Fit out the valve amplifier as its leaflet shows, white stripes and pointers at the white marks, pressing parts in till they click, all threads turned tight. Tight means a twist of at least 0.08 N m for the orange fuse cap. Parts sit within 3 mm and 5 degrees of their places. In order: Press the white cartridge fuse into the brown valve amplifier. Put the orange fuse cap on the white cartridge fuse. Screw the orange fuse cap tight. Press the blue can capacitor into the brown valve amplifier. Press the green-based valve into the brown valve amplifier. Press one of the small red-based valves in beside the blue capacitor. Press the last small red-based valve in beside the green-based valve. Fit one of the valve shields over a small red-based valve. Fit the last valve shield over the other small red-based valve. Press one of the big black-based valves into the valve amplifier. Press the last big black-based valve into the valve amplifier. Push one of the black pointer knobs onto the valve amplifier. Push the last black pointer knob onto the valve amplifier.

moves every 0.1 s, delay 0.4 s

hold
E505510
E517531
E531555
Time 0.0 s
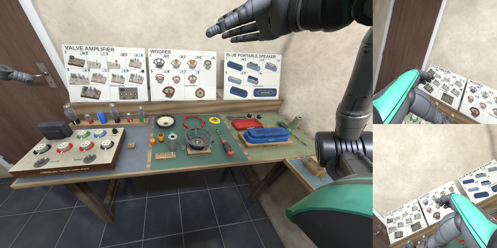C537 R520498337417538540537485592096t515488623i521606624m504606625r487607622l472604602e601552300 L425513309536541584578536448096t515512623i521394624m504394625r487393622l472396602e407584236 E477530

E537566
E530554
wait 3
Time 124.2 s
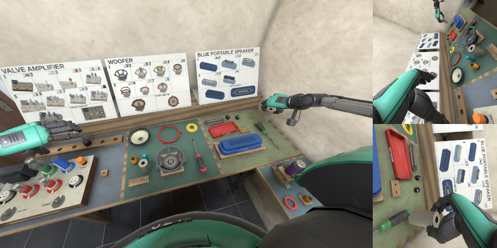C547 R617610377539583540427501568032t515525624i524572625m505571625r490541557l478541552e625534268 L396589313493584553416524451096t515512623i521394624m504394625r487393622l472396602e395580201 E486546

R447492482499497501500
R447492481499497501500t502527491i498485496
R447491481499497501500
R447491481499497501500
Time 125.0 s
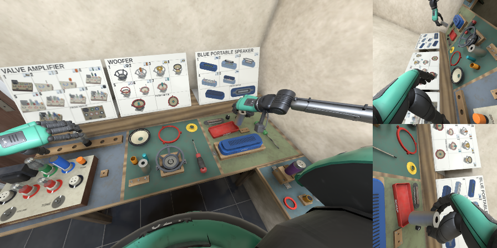C547 R571604363533585542421501561032t515525624i524572625m505571625r490543556l478542551e625533268 L396589313493584553416524451096t515512623i521394624m504394625r487393622l472396602e395580201 E486546

R448491477500497501500e487518523
R449491476500497501500e482520526
R449493475499497500500e480523528
R450493475499497500500
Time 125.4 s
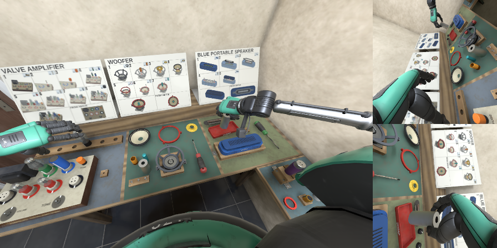C547 R549600355530585542418501557032t515525624i523572625m505571625r490543556l478542551e623539273 L396589313493584553416524451096t515512623i521394624m504394625r487393622l472396602e395580201 E486546

R450492474499497500500
R450493473499497501500
R450493472499496501500
R451494472
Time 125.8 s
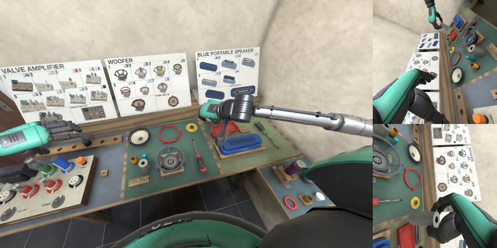C547 R528597345528586543416501554032t515525624i523572625m505571625r490543556l478542551e616547283 L396589313493584553416524451096t515512623i521394624m504394625r487393622l472396602e395580201 E486546

R452494472500497500500
R454495473500497500500
R458496474500497501500e454512518
R465497477499497501500
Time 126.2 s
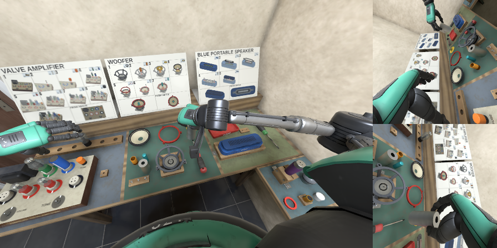C547 R507594334525587543413501550032t515525624i523572625m505571625r490543556l478542551e602558296 L396589313493584553416524451096t515512623i521394624m504394625r487393622l472396602e395580201 E486546

R472498482
R481498487
R488499492500499500500
R494499496
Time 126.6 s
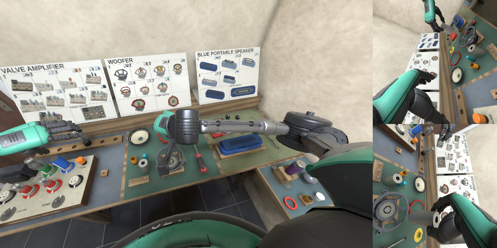C547 R488592323523587544412500547032t515525624i523572625m505571625r490543556l478542551e582566305 L396589312493585553416524451096t515512623i521394624m504394625r487393622l472396602e395580201 E486546

hold
hold
R501500500
hold
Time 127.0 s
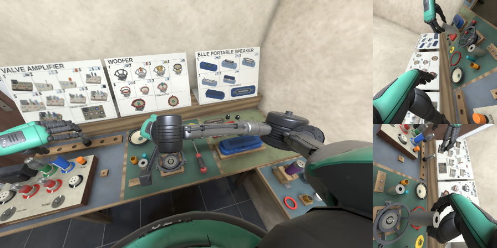C547 R481592318523587544411501545032t515525624i523572625m505571625r490543556l478542551e572568308 L396589313493584553416524451096t515512623i521394624m504394625r487393622l472396602e395580201 E486546

hold
B500501500
B500505500
B500511500
B500518500
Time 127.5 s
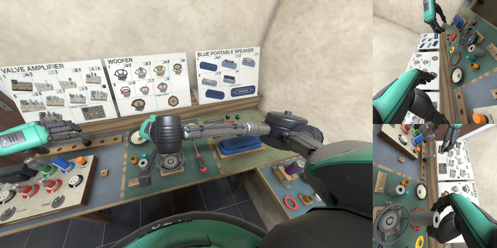C547 R480592318522587544411501545032t515525624i523572625m505571625r490543556l478542551e571568308 L396589312493584553416524451096t515512623i521394624m504394625r487393622l472396602e395580201 E486546

Rt501527491m501487495 B500523500
B500529500
B500534500
B500540500
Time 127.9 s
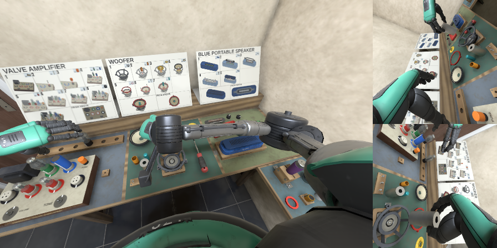C547 R480592318522587543411500545032t515525624i523572625m505571625r490543556l478542551e571568308 L395588312493584553416524451096t515512623i521394624m504394625r487393622l472396602e394580201 E486546

B500544501
B500548501
B500551500
B500554500
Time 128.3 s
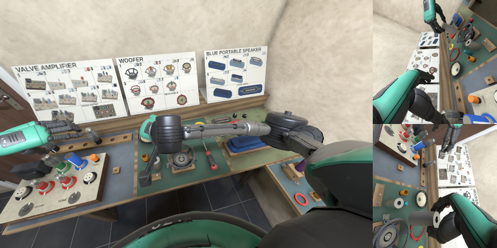C547 R480592318522587544411500545032t514525624i524572625m507571625r490543556l478542551e573568308 L396588312493584553416524451096t515512623i521394624m504394625r487393622l472396602e396580202 E486546

B500556500
B500558501
B500559501
B500559500
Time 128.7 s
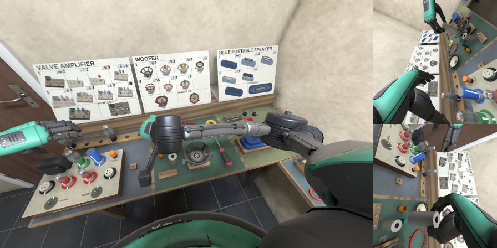C547 R480592318522587544411500545032t514525624i524572625m507571625r490543556l478542551e574568308 L396589312493584553416524451096t515512623i521394624m504394625r487393622l472396602e397580202 E486546

Rt504527491 B500558500
B500557500
B500555501
B500553500
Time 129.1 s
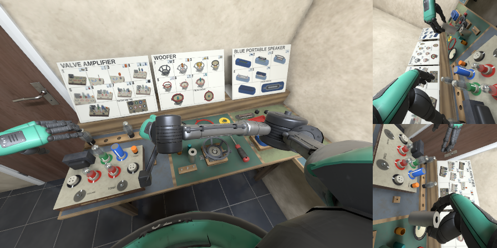C547 R480592318522587544411501545032t514525624i524572625m507571625r490543556l478542551e574568309 L396589313493584553416524451096t515512623i521394624m504394625r487393622l472396602e398580202 E486546

B500550500
Rt503528490m499486495 B500547500
B500542501
B500538501
